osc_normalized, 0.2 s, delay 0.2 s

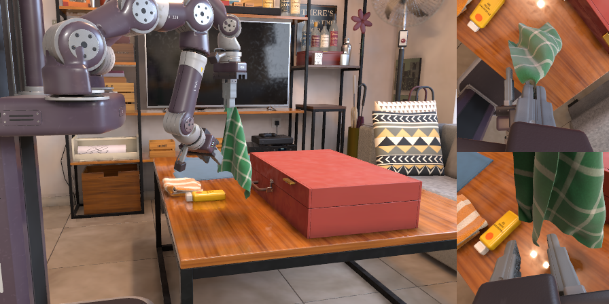R 406 65 189, 53 63 -57, 76 -65 -1, 34. L 458 70 355, 0 0 -100, 58 -82 -1, 2. Base. Camera 184 -1076 423, 23 96 -18, 97 -23 0

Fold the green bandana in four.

[0.000, 0.000, 0.000, 0.000, 0.000, 0.000, 0.28, 0.000, 0.000, 0.000, 0.000, 0.000, 0.000, 0.98, 0.000, 0.000, 0.000]
